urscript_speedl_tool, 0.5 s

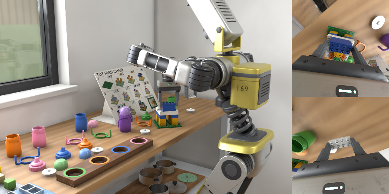R 273 463 1981, 0 100 0, 79 0 61, 63. L 114 427 1642, 0 100 0, -98 0 -17, 75. Base. Camera 545, 0 23 97, 100 0 0

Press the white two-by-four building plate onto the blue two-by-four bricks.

speedl(in_tool([-0.103, -0.195, -0.065, 0.00, 0.01, 0.29]), a=5) # right
rq_move(132) # right
speedl(in_tool([0.033, 0.023, -0.081, 0.00, 0.00, 0.00]), a=5) # left
rq_move(81) # left
set_base([0.000, 0.000, 0.000])
